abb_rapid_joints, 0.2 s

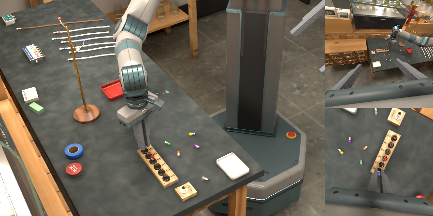R joints 44 21 -34 74 -141 102 144, 687 -247 846, 0 2 -100, 87 -49 -1, 10. L joints 52 44 -21 109 -90 89 2, 624 215 1206, 28 -68 -68, -77 -58 26, 128. Torso joints 817. Camera 1711 186 1898, -73 -26 -64, -27 96 -8
T_ROB_R: MoveAbsJ [43.6,20.7,-34.1,74.1,-141.4,102.4,144.0], vmax, fine, tool0;
T_ROB_R: g_MoveTo 9.9;
T_ROB_L: MoveAbsJ [51.7,44.3,-21.4,109.4,-89.6,89.4,1.8], vmax, fine, tool0;
T_ROB_L: g_MoveTo 128.0;
Set_torso [817.4];

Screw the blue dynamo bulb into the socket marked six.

T_ROB_R: MoveAbsJ [43.7,20.7,-34.3,74.2,-141.7,102.4,143.7], vmax, fine, tool0;
T_ROB_R: g_MoveTo 8.7;
